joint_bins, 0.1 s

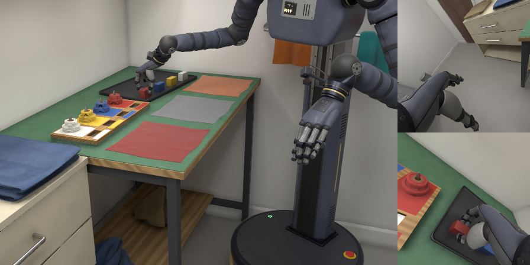R joints -35 33 33 109 11 -71 63, 269 -604 34, 0 0 -100, 29 -96 0, 19, tips 15 31 124, 23 65 125, 7 65 125, -10 40 60, -21 39 54. L joints -3 29 -2 124 21 -81 17, 454 287 114, 0 0 -100, -100 0 0, 96, tips 15 12 123, 21 -106 124, 4 -106 125, -13 -107 122, -28 -104 102. Torso joints 776. Base. Camera 1400 845 596, -65 -66 -38, -71 70 0

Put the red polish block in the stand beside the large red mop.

127 129 129 130 129 126 128 11 128 128 128 128 128 128 128 128 128 128 129 127 128 128 128 128 128 128 128 128 128 128 255 128 128 128 128 128 128 128 128 128 128 128 128 128 128 128 128 128 128 128
